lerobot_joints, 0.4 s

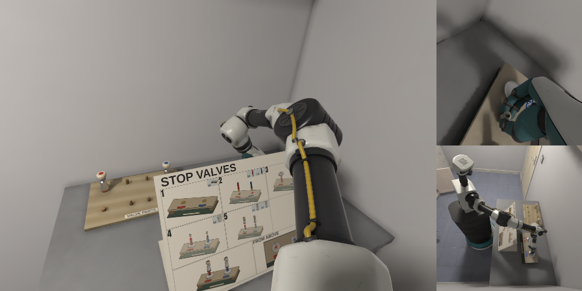R joints -39 115 52 -85 70 -81, 349 -727 924, 0 0 -100, -51 -86 0, 5, tips 15 36 124, 24 57 125, 7 55 125, -10 41 64, -21 39 58. Torso joints 280. Base. Head -55 26. Camera 90 -82 1405, 48 -73 -48, -81 -58 7
{"j1.pos": -38.5, "j2.pos": 115.0, "j3.pos": 52.3, "j4.pos": -84.7, "j5.pos": 70.2, "j6.pos": -81.0, "grip.pos": 5, "thumb_x.pos": 15.2, "thumb_y.pos": 35.9, "thumb_z.pos": 124.4, "index_x.pos": 24.0, "index_y.pos": 57.1, "index_z.pos": 124.9, "middle_x.pos": 6.6, "middle_y.pos": 54.9, "middle_z.pos": 125.2, "ring_x.pos": -9.6, "ring_y.pos": 40.8, "ring_z.pos": 63.9, "little_x.pos": -21.4, "little_y.pos": 39.0, "little_z.pos": 58.2, "t1.pos": 280.2, "forward.pos": 0.0, "left.pos": 0.0, "turn_left.pos": 0.0, "pan.pos": -54.8, "tilt.pos": 25.9}

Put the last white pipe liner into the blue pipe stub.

{"j1.pos": -29.3, "j2.pos": 113.7, "j3.pos": 45.8, "j4.pos": -89.0, "j5.pos": 78.3, "j6.pos": -88.6, "grip.pos": 3, "thumb_x.pos": 15.3, "thumb_y.pos": 37.2, "thumb_z.pos": 124.6, "index_x.pos": 23.7, "index_y.pos": 57.0, "index_z.pos": 125.5, "middle_x.pos": 6.0, "middle_y.pos": 54.3, "middle_z.pos": 124.8, "ring_x.pos": -9.6, "ring_y.pos": 40.9, "ring_z.pos": 63.8, "little_x.pos": -20.8, "little_y.pos": 39.1, "little_z.pos": 58.5, "t1.pos": 280.3, "forward.pos": 0.0, "left.pos": 0.1, "turn_left.pos": 0.0, "pan.pos": -54.8, "tilt.pos": 25.9}
